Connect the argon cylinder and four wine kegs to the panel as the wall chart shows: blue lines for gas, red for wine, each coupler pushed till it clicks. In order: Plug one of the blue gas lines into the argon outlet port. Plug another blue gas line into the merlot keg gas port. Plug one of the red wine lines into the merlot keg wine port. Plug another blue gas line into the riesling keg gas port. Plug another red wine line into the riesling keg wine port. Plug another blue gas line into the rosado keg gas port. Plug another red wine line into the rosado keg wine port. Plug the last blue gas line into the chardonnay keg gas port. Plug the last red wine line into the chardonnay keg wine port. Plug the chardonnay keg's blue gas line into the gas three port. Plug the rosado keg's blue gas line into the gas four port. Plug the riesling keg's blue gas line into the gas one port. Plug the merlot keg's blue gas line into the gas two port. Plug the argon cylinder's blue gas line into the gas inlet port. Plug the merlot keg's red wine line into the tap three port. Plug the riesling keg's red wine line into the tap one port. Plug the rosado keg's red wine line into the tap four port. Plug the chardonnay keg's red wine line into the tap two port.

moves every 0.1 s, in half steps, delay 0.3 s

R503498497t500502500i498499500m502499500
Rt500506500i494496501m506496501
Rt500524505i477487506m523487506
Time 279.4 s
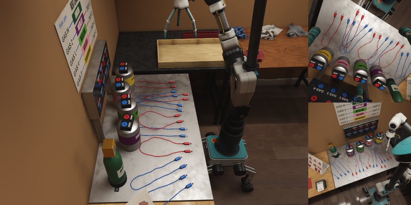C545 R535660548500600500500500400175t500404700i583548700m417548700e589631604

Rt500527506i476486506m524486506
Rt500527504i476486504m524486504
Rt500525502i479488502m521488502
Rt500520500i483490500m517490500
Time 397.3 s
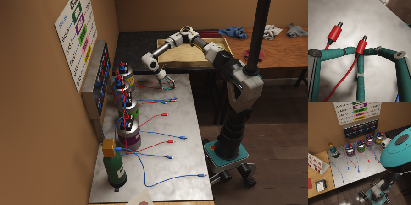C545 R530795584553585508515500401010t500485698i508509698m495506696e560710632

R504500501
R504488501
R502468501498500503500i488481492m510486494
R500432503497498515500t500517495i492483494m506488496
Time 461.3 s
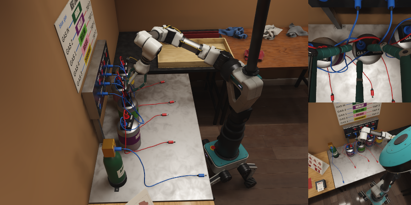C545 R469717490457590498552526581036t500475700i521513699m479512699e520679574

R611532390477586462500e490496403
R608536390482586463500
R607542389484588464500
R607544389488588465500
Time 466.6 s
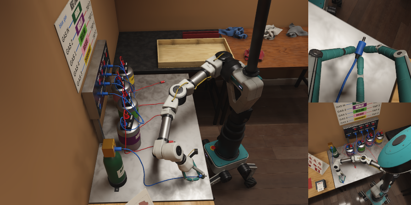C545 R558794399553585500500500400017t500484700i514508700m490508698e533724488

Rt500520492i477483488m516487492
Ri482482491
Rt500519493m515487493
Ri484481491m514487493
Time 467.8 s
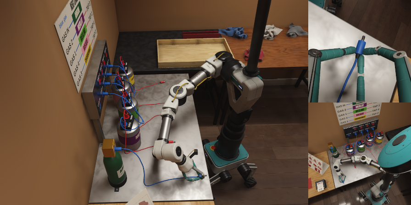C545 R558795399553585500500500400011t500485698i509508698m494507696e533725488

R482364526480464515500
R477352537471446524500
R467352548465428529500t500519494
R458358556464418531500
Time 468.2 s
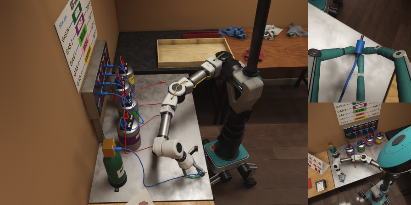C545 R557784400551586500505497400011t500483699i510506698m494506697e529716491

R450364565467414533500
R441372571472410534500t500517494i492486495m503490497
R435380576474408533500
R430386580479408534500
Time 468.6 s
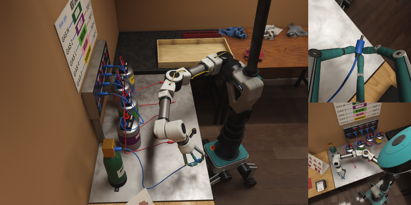C545 R550761408537593500544482412012t500484699i510506698m494506697e525699499

R421396582483406535500
R417400584488406535500
R412408585493406534500m502490498
R407416584498404535500
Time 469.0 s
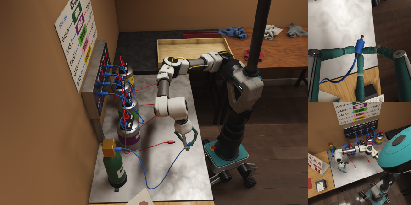C545 R538743420518598499583484447012t500483699i510506698m494506697e522685511

R402424585502404536500
R397432585506404536500e500446580
R393438584511406537500i493487496m502489497e507440585
R390446582515406535500
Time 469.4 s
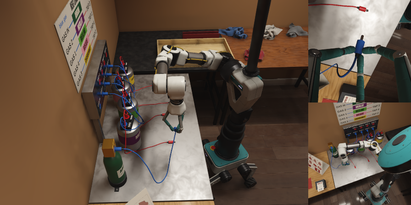C545 R522729434499600499600501497012t500483699i510506698m493506697e521676523

R384458580519406535500
R379466576524408536500
R372476572528408537500
R370484568533410537500
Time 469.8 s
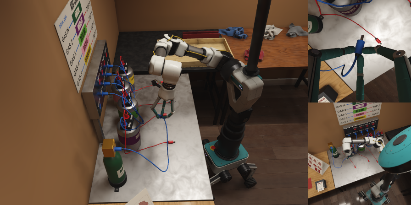C545 R503719448480598499586518548012t500483699i510506699m493506697e521668537

R366496560538414536500
R360508554539420535500t500519493i490485494m504487496
R354520545534434528500t500521492i488484493m506485495
R353530536527452521500t500522492i486482492m509484494
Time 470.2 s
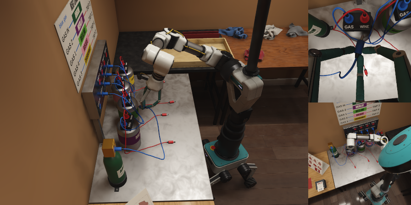C545 R481715460462592499548521585012t500483699i510506699m493505697e521668548

R362538526517470514500i487482492
R379538516t500520493i491484494m504487496
R411532509t500522492i489483493m506485495
R442524503t500523492i488482493m507484495
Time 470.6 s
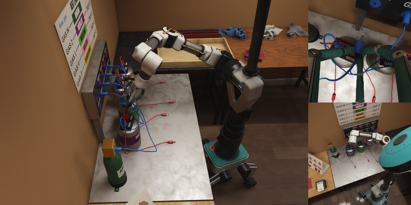C545 R456719467449586499513509599011t500483699i510506698m494505697e519672552

R468512500t500517495i493488496m501489498
hold
hold
Rt500519494
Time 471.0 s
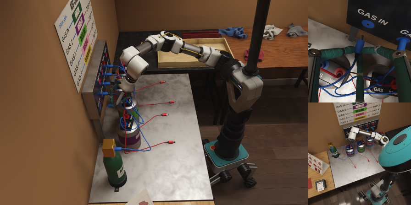C545 R443724469448585499509506599011t500483699i510506699m494505697e517676550

hold
hold
hold
hold
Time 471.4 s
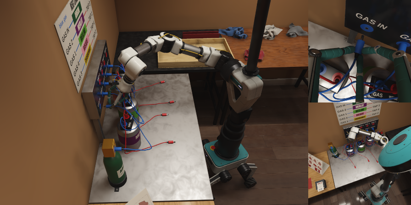C545 R440724469447585499508507599012t500483699i510506699m493505698e517676549

R505498496
hold
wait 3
R496496499498502499500
R487496501497506498500
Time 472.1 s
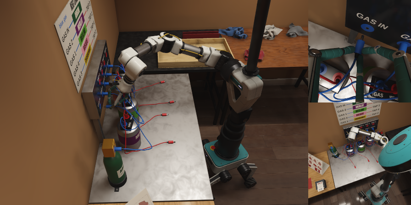C545 R441725469447585499508507599012t500483699i510506699m493505698e517676549

R480496501
R477496501498506499500
R480496501
R483496500
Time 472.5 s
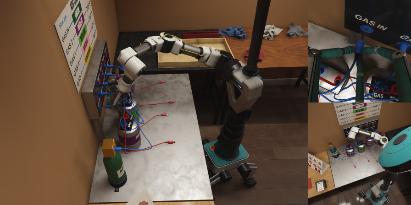C545 R439724469448585499510508599012t500483699i510506699m493505698e517677549

R486496500
R486498500
R488498499
Rt500518494i494488496m503489496
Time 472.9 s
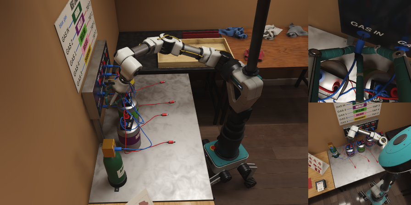C545 R435724469448586500512508599012t500483699i510506699m493505698e517677546

Rt500520493i493486495m506488495
Rt500522492i492484494m509486494
Rt500523491i490482493m512485493
Ri490481493
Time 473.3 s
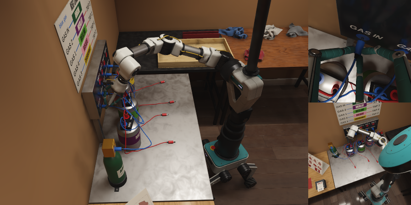C545 R434724469448586499512508599012t500483699i508506698m492505697e516678545

Rt500530488i486479491m515482491
R494500501499502504500t500534485i480475487m521479487
R489502502499502509500t500532487m522479486
R483502503498502513500i480474486
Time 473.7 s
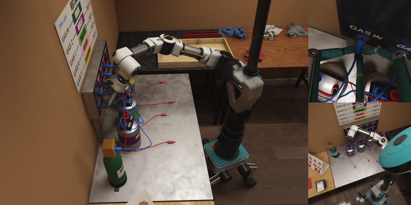C545 R434724469448585499512508599011t500484699i508506698m492505697e516678545

R478504504498502513500i480473486
R475502504499502512500
R471504507
R471504507t500529489i470480483m528482485
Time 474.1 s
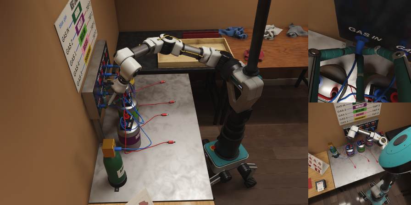C545 R433724469445583499512509599010t500484698i508507698m493506697e516678546

R475504507
hold
hold
hold
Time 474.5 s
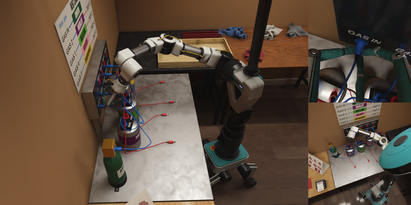C545 R431724469442581499512510599010t500485698i504508697m492506697e516678547

R493500503t500515495i487489493m515491494
R506498499500502500500t500501500i500500501m501500500
R510496500t500499500i501500500m499500500
R513496499t500499500i501500500m499500500
R520486499500500500500t500499500i501501499m499500500
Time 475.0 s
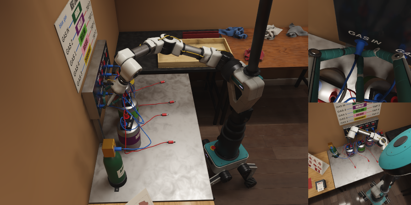C545 R431724469442581499512510599011t500484698i504508697m492507697e516678547

R530470499t500499499i502501499m498501500
R556446500t500494500i510504501m493503501
R580426500t500494501i512503502m492503502
R611420502t500497501i510501502m493503502
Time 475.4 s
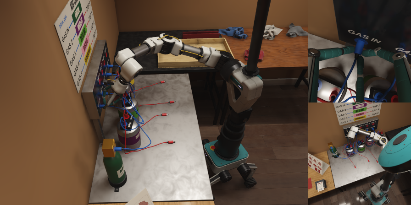C545 R433724469442582499512510599015t500482699i505510698m490507697e517677548

R629424500t500501501
R633442502i503499500
R620458503m499500500
R594476502
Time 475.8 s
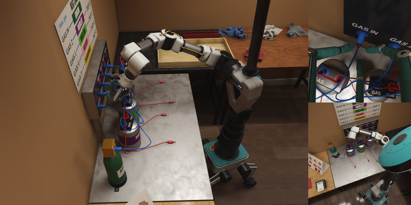C545 R443714469442581498512510599031t500476699i517512699m482511699e519672551

R565486501
R539494500
hold
R510496500
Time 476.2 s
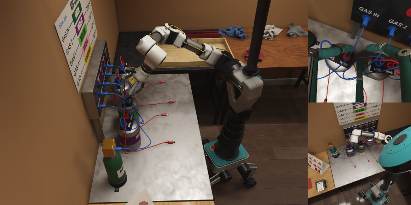C545 R462707469442581498512510599032t500477700i520511699m481511699e522666555

hold
hold
hold
B502499495
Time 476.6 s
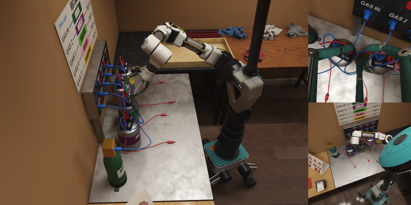C545 R466706469442582499512510599032t500477700i520511699m481511699e522665556

B508496480
B515493464
B519492455
B518492458
